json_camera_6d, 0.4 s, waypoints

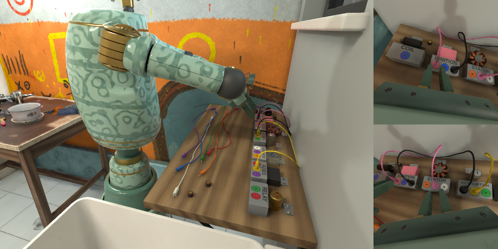R 284 -45 967, 65 69 33, 6 39 -92, 18. L 344 -90 1114, 64 75 16, -24 40 -88, 18. Base. Camera 433, 0 -92 -40
{"right": {"position": [0.284, -0.045, 0.967], "rotation": [0.762, -0.610, -0.217, 0.055, 0.395, -0.917], "gripper": 0.018}, "left": {"position": [0.344, -0.090, 1.114], "rotation": [0.725, -0.530, -0.439, -0.244, 0.399, -0.884], "gripper": 0.018}, "base": [0.000, 0.000, 0.000]}

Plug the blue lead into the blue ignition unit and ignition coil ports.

{"right": {"position": [0.208, -0.049, 0.911], "rotation": [0.894, -0.441, 0.078, 0.218, 0.277, -0.936], "gripper": 0.018}, "left": {"position": [0.303, -0.128, 1.110], "rotation": [0.771, -0.213, -0.600, -0.437, 0.509, -0.742], "gripper": 0.018}, "base": [0.000, 0.000, 0.000]}
